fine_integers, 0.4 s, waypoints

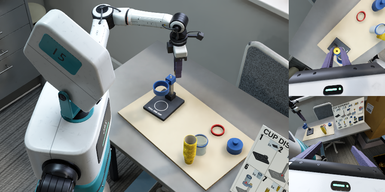R 254 -276 363, 49 61 -63, 57 -77 -31, 128. L 338 522 205, 1 0 -100, 25 -97 0, 26. Base. Camera 427 -928 1590, -11 68 -73, 99 14 -2
25392,-27562,36256,-23647,-5970,-9320,12800,33791,52181,20468,-31158,-3969,-93,2638,0,0,0

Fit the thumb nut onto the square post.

25418,-27570,36247,-23654,-5968,-9320,12800,30831,53813,19006,-30792,-6323,-46,0,-25,-3,4
